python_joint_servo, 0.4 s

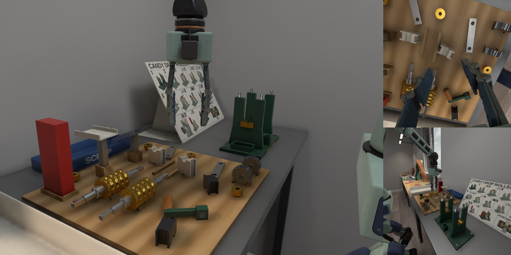R joints -15 16 -14 113 5 52 58, 452 22 164, -1 0 -100, -86 -51 1, 58. Torso joints 327. Base. Camera 150 548 312, 47 -84 -28, -87 -49 3
arm.servo_j([-0.269, 0.285, -0.249, 1.976, 0.086, 0.899, 1.017])
arm.gripper.move(0.058)
torso.move(0.327)
base.move(0.000, 0.000, 0.000)

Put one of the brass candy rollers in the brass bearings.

arm.servo_j([-0.451, 0.375, -0.242, 1.919, 0.123, 0.864, 1.485])
